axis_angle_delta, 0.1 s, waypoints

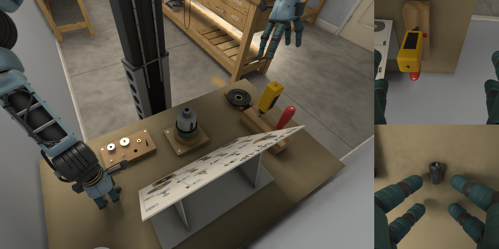R 342 -460 846, 0 0 -100, 98 -19 0, 28, tips 19 -22 131, 19 22 131, -19 21 131, -19 -21 131. L 426 183 1122, 30 -4 -95, 15 99 0, 112, tips 19 66 131, 19 -66 131, -19 -66 131, -19 66 131. Base. Camera 631 -408 1442, -43 42 -80, 67 74 2

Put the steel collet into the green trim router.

right position: 0.1 0.0 0.6; rotation: 1.00 0.03 -0.09 0.5; gripper: 2.9; thumb: 0.0 0.0 0.0; index: 0.0 0.1 0.0; middle: 0.0 -0.1 0.0; ring: 0.0 0.1 0.0
left position: 0.0 0.0 0.0; rotation: -0.69 -0.16 0.71 0.5; index: 0.0 0.0 0.0
base: 0.0 0.0 0.0
